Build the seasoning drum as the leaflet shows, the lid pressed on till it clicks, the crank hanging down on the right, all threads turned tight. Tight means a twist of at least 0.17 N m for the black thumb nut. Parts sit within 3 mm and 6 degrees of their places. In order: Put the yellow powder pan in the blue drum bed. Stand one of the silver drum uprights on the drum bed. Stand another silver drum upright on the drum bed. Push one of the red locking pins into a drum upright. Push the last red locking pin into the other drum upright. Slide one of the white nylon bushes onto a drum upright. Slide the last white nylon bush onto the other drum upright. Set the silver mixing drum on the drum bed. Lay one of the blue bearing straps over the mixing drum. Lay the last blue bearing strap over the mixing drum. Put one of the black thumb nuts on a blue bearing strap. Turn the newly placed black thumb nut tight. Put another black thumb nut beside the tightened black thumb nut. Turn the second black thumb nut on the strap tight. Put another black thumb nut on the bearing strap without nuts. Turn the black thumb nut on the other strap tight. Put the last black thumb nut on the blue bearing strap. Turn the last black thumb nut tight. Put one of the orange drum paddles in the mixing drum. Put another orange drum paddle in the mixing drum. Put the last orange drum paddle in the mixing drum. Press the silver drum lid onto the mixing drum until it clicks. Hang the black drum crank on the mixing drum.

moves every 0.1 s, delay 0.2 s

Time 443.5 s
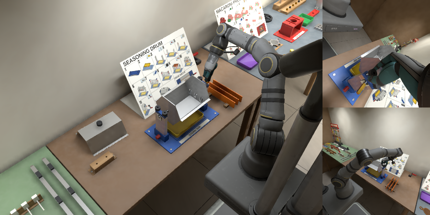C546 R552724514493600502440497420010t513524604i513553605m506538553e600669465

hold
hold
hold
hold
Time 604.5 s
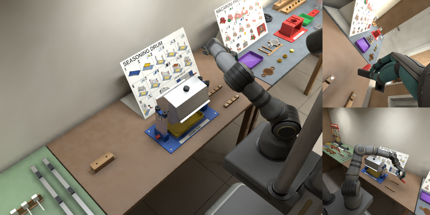C546 R588735549523597498574484565000t513532603i520543604m505547605e568673456

R512511522520494510500
R512513521520494510500
R511514520520494511500
R510517519519493511500
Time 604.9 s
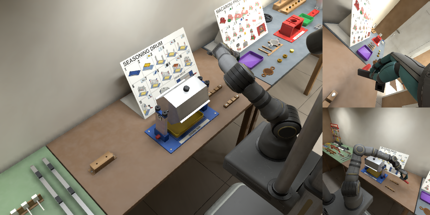C546 R591739556513598517573478565000t513532603i520543604m505547605e567673455

R510519518519493512500
R510522517519493512500
R510524516519494512500
R510528515518494512500
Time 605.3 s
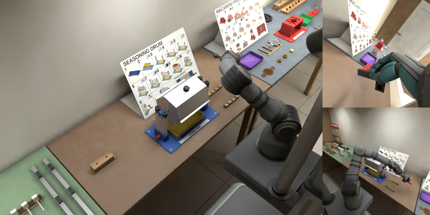C546 R593743563501593537571473565000t513532603i520543604m505547605e565676455

R509530513518494513500
R508534511517494513500
R507536508517494513500
R506534506515495512500
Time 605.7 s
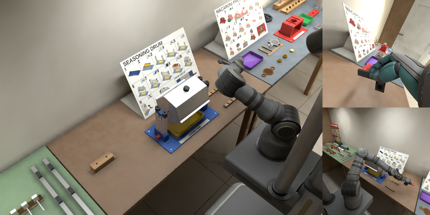C546 R596751568486583554570470564000t513532603i520543604m505547605e561684460

R505530503512495510500
R503522502508497507500
R502514501505498504500e497520506
hold
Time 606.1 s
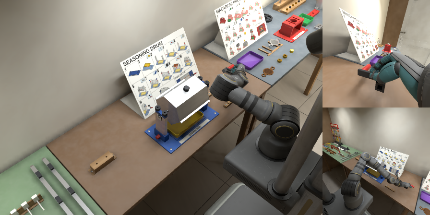C546 R597761571473570566571468563000t513532603i520543604m505547605e559696467

hold
hold
hold
hold
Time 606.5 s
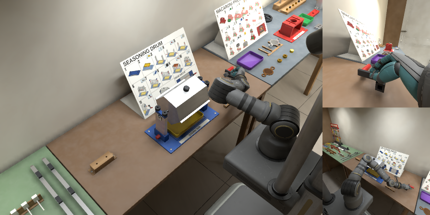C546 R597765571469566568571468563000t513532603i520543604m505547605e558700468

R500501500
R500504500501500500500
R501506500
R501508500501500501500
R501508500
R500508500
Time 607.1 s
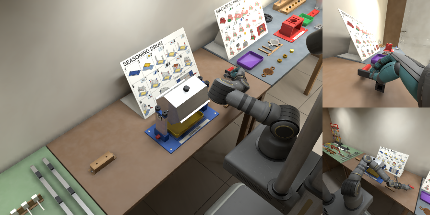C546 R597765571469566569571467563000t513532603i520543604m505547605e558702468

R500508500
R500508501
R500508501
R500507501
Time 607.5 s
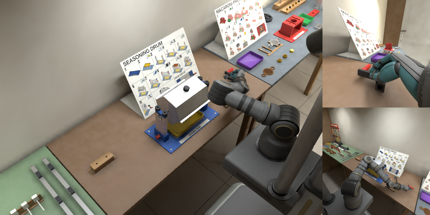C546 R597768571469565569571468563000t513532603i520543604m505547605e557704469

R500505500
R500503500
hold
hold
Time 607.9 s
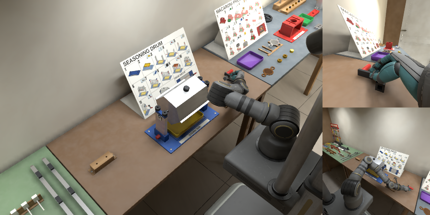C546 R597770571469565569571468563000t513532603i520543604m505547605e557706469

hold
R500500500
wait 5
Rt501508497i499496499m500494497
Rt500503499i500499500m500498499
R500500501t500499500i500501500m500501500
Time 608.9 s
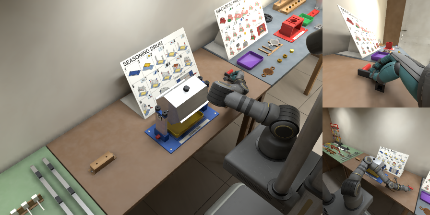C546 R597770571469565569571468563000t514532603i520543604m505547605e557706469

Ri500502500
Rt499498500i500503500m500502500
Rt500498500i500503500m500502500
Rt499494500i501507500m500506500
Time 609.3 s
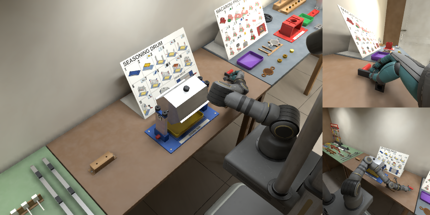C546 R597770571469565569571468563003t514531604i520544604m506549605e557706469

Rt499490501i500510501m500507500
Rt499489501
Rt499492500
Rt500497500i500502500
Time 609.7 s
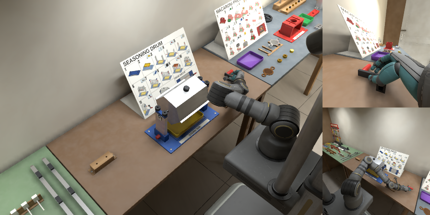C546 R597770571469565569571468563018t513524604i521553605m506555605e557706469

R501494500t500501500i500501500
R501488500
R500481500
R500479500t500502500
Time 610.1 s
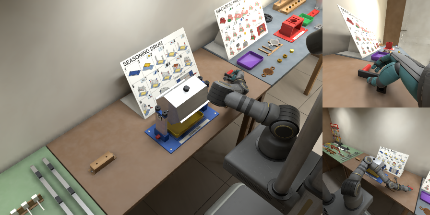C546 R597770571469565569571468563024t513520604i520556605m506556605e557705469

R500483500
hold
hold
R501498501
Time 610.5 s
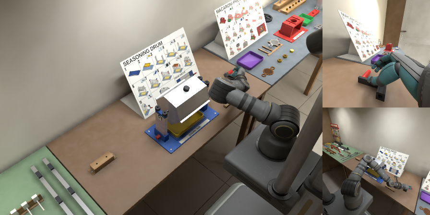C546 R597764571469565569571468563022t513521604i520556605m506556605e558700468

hold
hold
R500498501498494498500
R501497501496487496500
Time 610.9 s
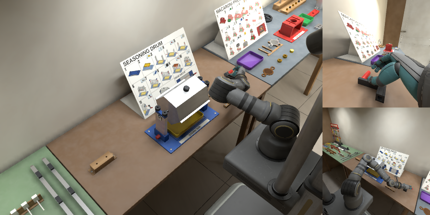C546 R597763571469565569571468563022t513522604i520556605m506556605e558699468

R501495502493478492500e518480520
R502494503492471490500e523479525
R501493503491466487500e526483528
R501492503491463485500e527487529
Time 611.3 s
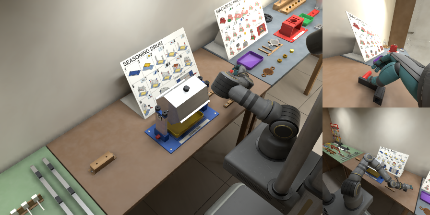C546 R597763571463570562560467573022t513522604i520556605m506556605e561696471

R501493502491461483500e526493528
R501493502492460482500e523499526
R501494502494460482500e522506526
R501494502496460481500e519511524
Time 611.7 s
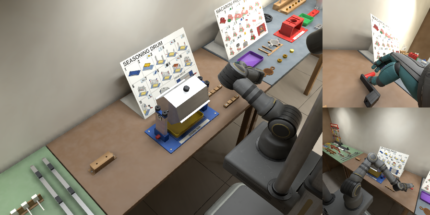C546 R597761572456581539523468592022t513522604i520556605m506557605e568691479

R500495502499460481500e518514523
R499495502501459481500e517515521
R498496501503460482500e517515520
R498497501505460482500e517516519
